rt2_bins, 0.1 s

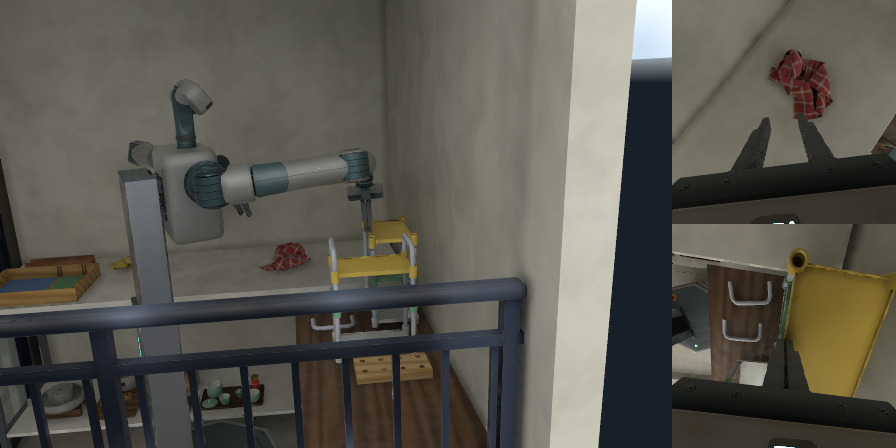R 681 -44 345, 4 -2 -100, 93 -35 4, 2. L 370 547 324, 40 17 -90, 41 -91 0, 46. Base. Camera -284 -1939 972, 39 88 -27, 91 -41 -5

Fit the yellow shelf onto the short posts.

0 128 127 126 128 128 128 255 128 128 128 128 128 128 164 128 128 128
